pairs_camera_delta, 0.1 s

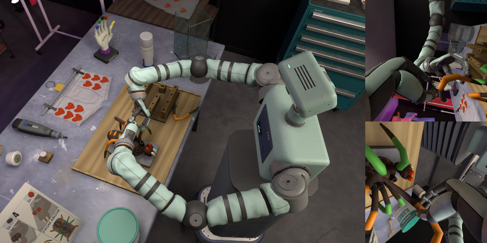R -194 24 1163, -49 87 -4, 85 49 19, 8, tips 13 27 104, 20 48 106, 5 47 105. L -210 21 1063, -40 -20 89, -47 88 -2, 12, tips 13 -22 104, 13 -57 106, 6 -37 62. Base. Camera 2173, 5 -55 -83

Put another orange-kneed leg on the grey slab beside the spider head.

R: position x=+0 y=+0 z=+0 grip=-8 thumb thumb_x=-1 thumb_y=+10 thumb_z=-3 index index_x=-1 index_y=-4 index_z=-1 middle middle_x=+0 middle_y=-4 middle_z=-2 | L: position x=-3 y=-3 z=+6 rotation rx=-0.9 ry=-0.5 rz=+0.0 grip=+1 thumb thumb_x=+0 thumb_y=+0 thumb_z=+0 index index_x=+0 index_y=+0 index_z=+0 middle middle_x=+0 middle_y=+0 middle_z=+0 | base forward=+0 left=+0 turn_left=+0.0
